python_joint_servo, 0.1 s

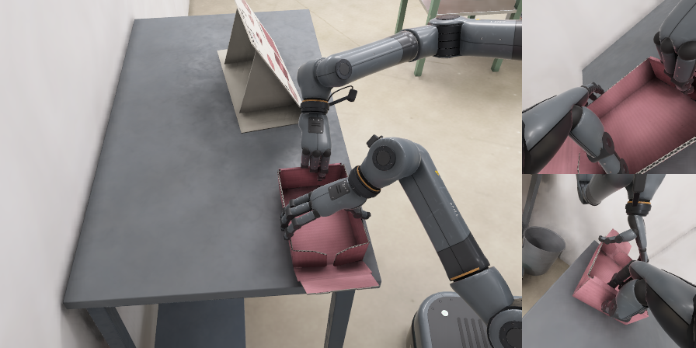R joints 52 51 -46 89 107 -66 -60, 598 -103 43, 6 16 -99, -6 99 16, 0, tips 16 38 123, 25 58 124, 6 45 63, -14 43 56. L joints 35 21 -42 108 7 -98 62, 579 55 56, 1 0 -100, -98 -19 -1, 96, tips 17 37 106, 32 -132 104, 6 -133 107, -21 -131 103. Torso joints 629. Base. Camera 632 671 845, 9 -69 -72, -100 -9 -3
right.servo_j([0.912, 0.894, -0.808, 1.546, 1.876, -1.157, -1.055])
right.gripper.move(0.000)
right.move_thumb(0.016, 0.038, 0.123)
right.move_index(0.025, 0.058, 0.124)
right.move_middle(0.006, 0.045, 0.063)
right.move_ring(-0.014, 0.043, 0.056)
left.servo_j([0.607, 0.370, -0.728, 1.881, 0.125, -1.719, 1.088])
left.gripper.move(0.096)
left.move_thumb(0.017, 0.037, 0.106)
left.move_index(0.032, -0.132, 0.104)
left.move_middle(0.006, -0.133, 0.107)
left.move_ring(-0.021, -0.131, 0.103)
torso.move(0.629)
base.move(0.000, 0.000, 0.000)

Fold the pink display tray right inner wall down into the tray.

right.servo_j([0.911, 0.889, -0.811, 1.536, 1.877, -1.161, -1.059])
right.move_thumb(0.017, 0.049, 0.119)
right.move_index(0.024, 0.051, 0.121)
right.move_middle(0.006, 0.045, 0.064)
left.servo_j([0.612, 0.362, -0.720, 1.855, 0.148, -1.716, 1.081])
left.move_thumb(0.017, 0.039, 0.104)
left.move_index(0.032, -0.130, 0.106)
left.move_middle(0.006, -0.130, 0.108)
